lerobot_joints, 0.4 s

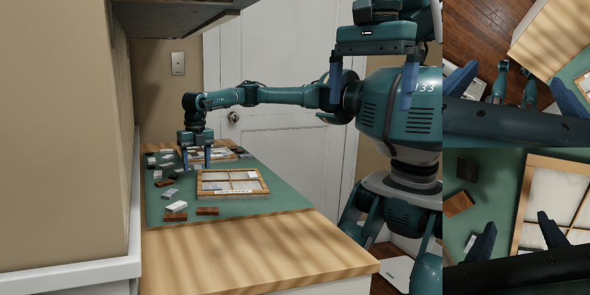R joints 85 75 -85 90 -90 90 -60, 444 -462 73, 0 2 -100, -97 26 1, 63. L joints 133 18 -111 72 -50 98 -131, 480 96 335, 0 0 -100, 0 -100 0, 110. Torso joints 353. Base. Camera 1024 361 398, -62 -74 -25, -77 64 -1
{"right_j1.pos": 84.9, "right_j2.pos": 74.9, "right_j3.pos": -84.9, "right_j4.pos": 89.9, "right_j5.pos": -90.4, "right_j6.pos": 90.0, "right_j7.pos": -60.2, "right_grip.pos": 57, "left_j1.pos": 133.1, "left_j2.pos": 18.2, "left_j3.pos": -111.0, "left_j4.pos": 71.8, "left_j5.pos": -50.1, "left_j6.pos": 98.3, "left_j7.pos": -131.1, "left_grip.pos": 100, "t1.pos": 352.6, "forward.pos": 0.0, "left.pos": 0.0, "turn_left.pos": 0.0}

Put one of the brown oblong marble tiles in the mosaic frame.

{"right_j1.pos": 86.1, "right_j2.pos": 58.6, "right_j3.pos": -87.7, "right_j4.pos": 56.4, "right_j5.pos": -91.1, "right_j6.pos": 88.2, "right_j7.pos": -89.0, "right_grip.pos": 57, "left_j1.pos": 133.1, "left_j2.pos": 18.2, "left_j3.pos": -111.0, "left_j4.pos": 71.8, "left_j5.pos": -50.1, "left_j6.pos": 98.3, "left_j7.pos": -131.1, "left_grip.pos": 100, "t1.pos": 352.8, "forward.pos": -0.1, "left.pos": 0.0, "turn_left.pos": 0.0}
